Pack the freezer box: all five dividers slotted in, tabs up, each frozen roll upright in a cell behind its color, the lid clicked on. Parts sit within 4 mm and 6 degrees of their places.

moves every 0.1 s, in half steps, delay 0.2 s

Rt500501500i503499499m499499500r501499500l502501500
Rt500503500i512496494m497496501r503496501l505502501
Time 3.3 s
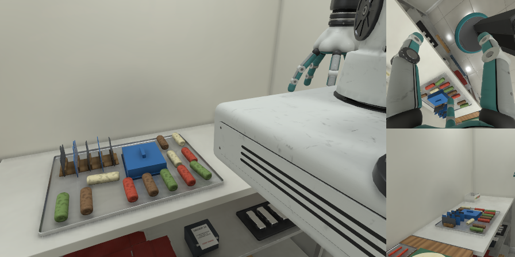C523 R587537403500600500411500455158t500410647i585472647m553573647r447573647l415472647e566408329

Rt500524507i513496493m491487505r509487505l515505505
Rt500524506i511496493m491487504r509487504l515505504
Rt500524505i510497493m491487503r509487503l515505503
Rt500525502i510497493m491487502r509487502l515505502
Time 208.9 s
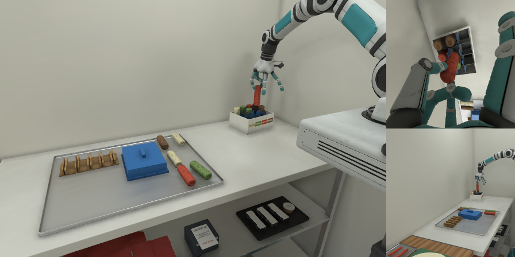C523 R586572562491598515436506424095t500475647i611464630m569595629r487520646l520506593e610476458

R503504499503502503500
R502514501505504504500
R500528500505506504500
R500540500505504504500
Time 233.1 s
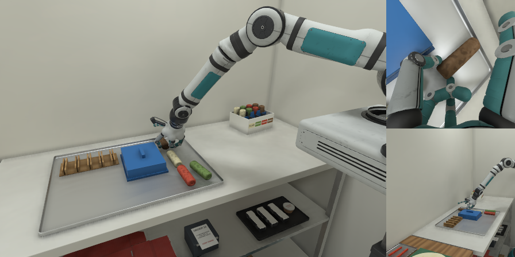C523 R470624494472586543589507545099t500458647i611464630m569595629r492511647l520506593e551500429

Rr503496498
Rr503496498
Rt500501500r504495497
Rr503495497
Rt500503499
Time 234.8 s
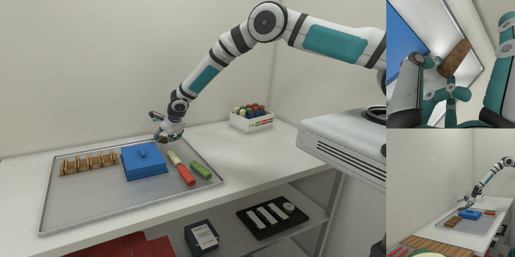C523 R469616495475586544590504543095t500460646i611464630m569595629r496507645l520506593e552496428

hold
hold
hold
R500488504501500498500
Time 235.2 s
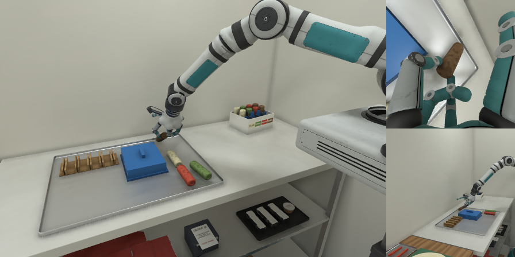C523 R468612496477586545591502542094t500460646i611464630m569595629r496507645l520506593e552495428

R497478514501498496500
R492464527502498494500
R486452538503498492500
R486444544502496494500
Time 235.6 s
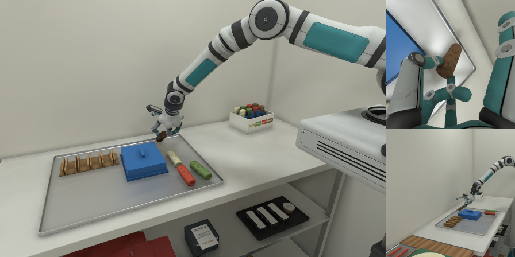C523 R468610498478587545590500543094t500460646i611464630m569595629r496507645l520506593e552495428

R490438543501496496500
R504424540501498498500
R522412534499498497500
R547408530496498499500
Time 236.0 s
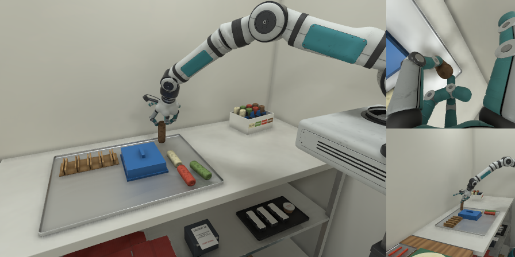C523 R465601506481587546589496544094t500460646i611464630m569595629r496507645l520506593e553496430

R569418527494500498500
R590442533492500497500
R605468539492498497500
R615484542491500497500
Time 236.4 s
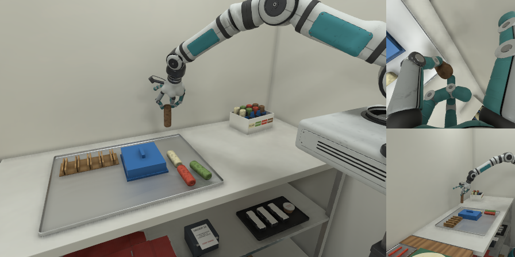C523 R474581514482588544589495546094t500460646i611464630m569595629r496507645l520506593e561484432

R620488544491500497500
R620490544491498495500
R620490544491498495500
R620492544491500497500
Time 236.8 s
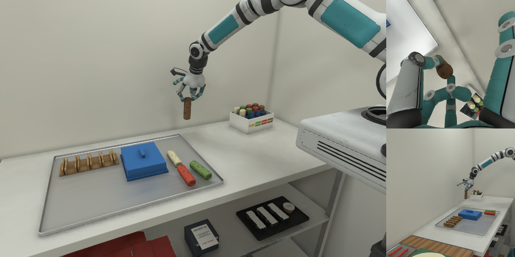C523 R498576523484591537588496547094t500460646i611464630m569595629r496507645l520506593e574473436

R621490547491500497500
R622490545491500495500
R620492544491500495500
R620492544491498495500
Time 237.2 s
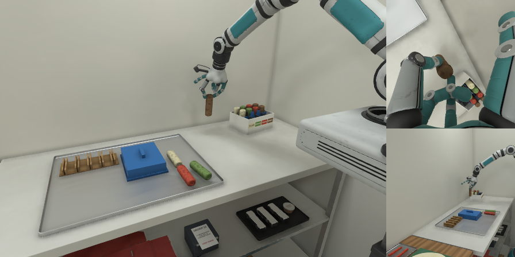C523 R521575532486594532588497548094t500460646i611464630m569595629r496507645l520506593e586467440

R619490546491498495500
R619490546491500497500
R620492544491500497500
R622492545491498495500
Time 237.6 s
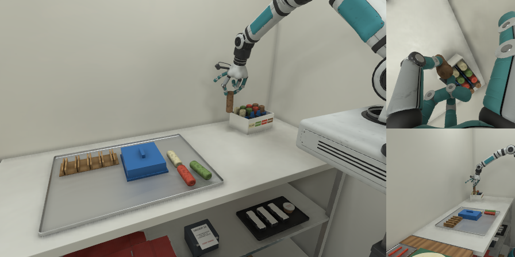C523 R551573543489596524587497549094t500460646i611464630m569595629r496507645l520506593e596466445

R620492544491498495500
R618492543493500495500
R616492543493500495500
R603496538493500495500
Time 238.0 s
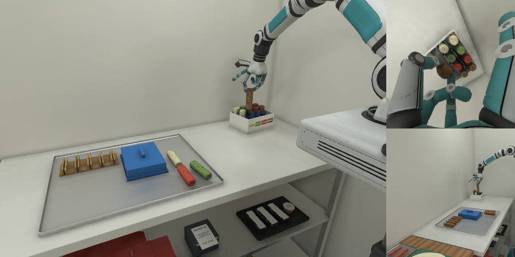C523 R577572553492598517586498551094t500460646i611464630m569595629r496507645l520506593e607469452

R586498532
R561500520498500499500
R535500509
R514500503
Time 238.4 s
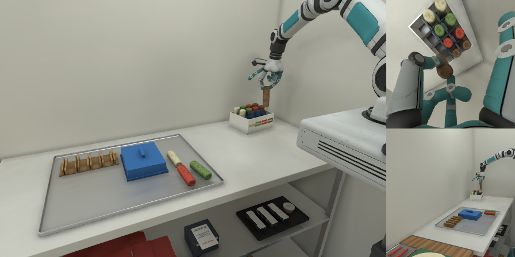C523 R598572561494599513586499551094t500460646i611464630m569595629r496507645l520506593e616475458

R504498500501500498500
hold
hold
hold
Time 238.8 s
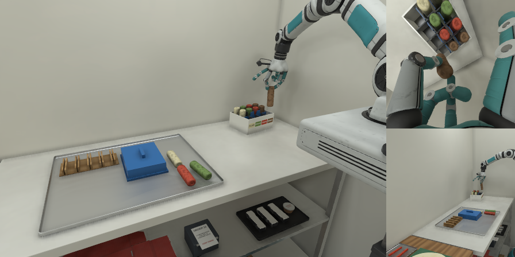C523 R605572563494599512586499551094t500460646i611464630m569595629r496507645l520506593e618477459

hold
R499498497
hold
R500498496
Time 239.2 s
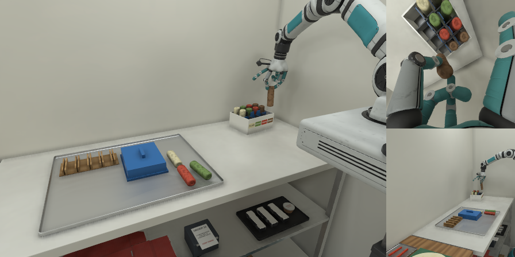C523 R605572563495599512586498551094t500460646i611464630m569595629r496507645l520506593e617476459

hold
R501498498
hold
R501498498504496501500
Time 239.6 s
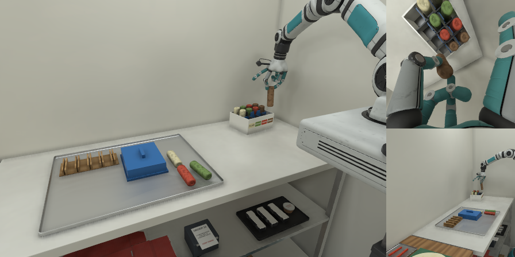C523 R605572563495599512586498551094t500460646i611464630m569595629r496507645l520506593e617476459

R500500496509492505500
R500506496516488508500
R500516496522486510500
R500530496518488509500
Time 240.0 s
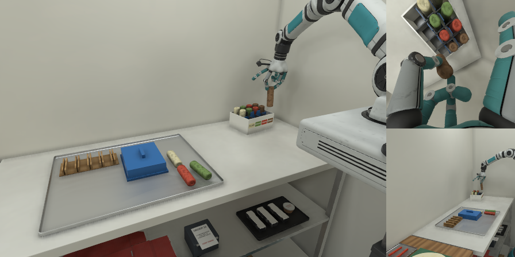C523 R605572563494599514585498553094t500460646i611464630m569595629r496507645l520506593e618475458

R499544497511492506500
R501556498
R501562498
R501562498
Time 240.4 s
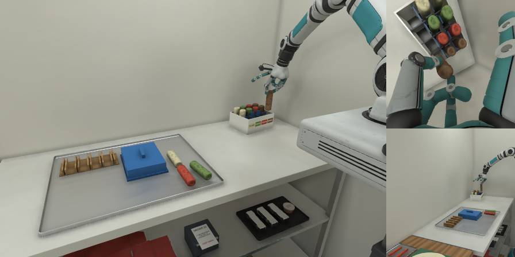C523 R604579563485595526580496560094t500460646i611464630m569595629r496507645l520506593e619472456

R501564496
R501558496
R501546498
R501530498
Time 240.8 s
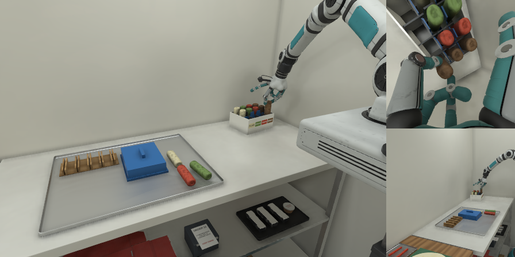C523 R604594563485595526580496560094t500460646i611464630m569595629r496507645l520506593e619479461

R501516498
R501506498
hold
hold
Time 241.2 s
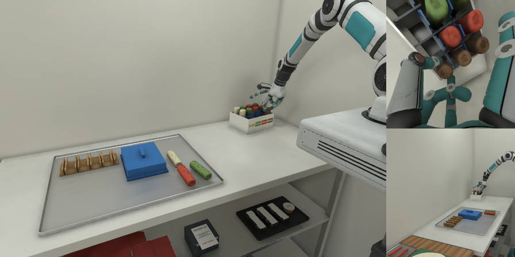C523 R604602563485595526580496560094t500460646i611464630m569595629r496507645l520506593e619483463

Rt500493500r498502500
hold
Rt500493500
Rt500496500r498502500
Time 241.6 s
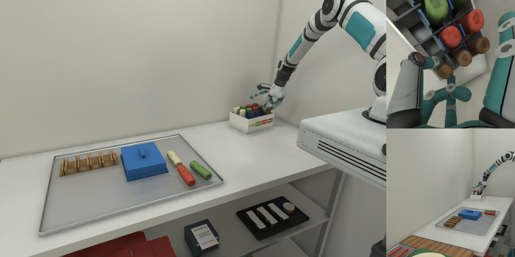C523 R604602563485595526580496560095t500459646i611464630m569595629r497507645l520506593e619483464

Rt500499500r498502500
Rr497502501
hold
Rt500501501
Rr499501501
